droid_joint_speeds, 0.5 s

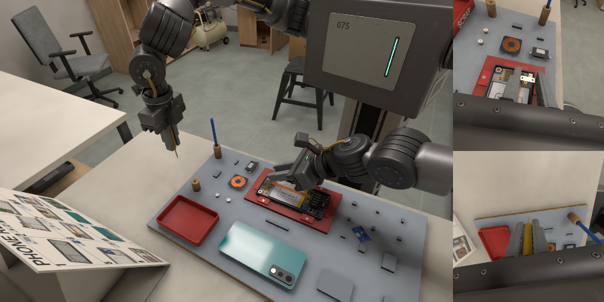R joints 120 11 -134 70 -64 40 -144, 636 -207 139, 0 0 -100, -94 -35 0, 14. L joints 79 37 -91 122 -32 -15 -93, 478 5 59, 22 -79 -57, -96 -27 0, 25. Torso joints 628. Camera 849 308 552, -45 -61 -65, -74 66 -10

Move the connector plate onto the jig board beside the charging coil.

[0.00, 0.00, 0.00, 0.00, 0.00, 0.00, 0.00, 1.00, -0.01, -0.49, 0.02, -0.31, -0.05, -0.15, 0.10, 0.86, 0.000]
